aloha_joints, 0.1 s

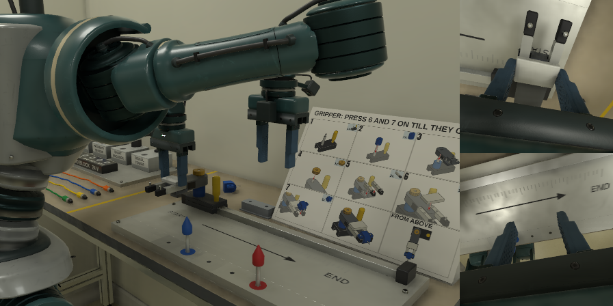R joints 117 67 -111 125 -79 88 55, 358 -268 182, -1 0 -100, 3 -100 0, 55. L joints 79 19 -89 117 80 -93 98, 325 11 90, 1 0 -100, -1 100 0, 53. Torso joints 407. Base. Camera -284 -775 388, 69 68 -23, 70 -71 0
[1.385, 0.330, -1.545, 2.044, 1.392, -1.621, 1.712, 0.49, 2.047, 1.168, -1.939, 2.187, -1.373, 1.531, 0.956, 0.50, 0.407, 0.000, 0.000, 0.000]

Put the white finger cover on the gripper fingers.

[1.386, 0.330, -1.540, 2.039, 1.402, -1.623, 1.707, 0.61, 2.045, 1.168, -1.940, 2.187, -1.375, 1.530, 0.956, 0.50, 0.407, 0.000, 0.000, 0.000]
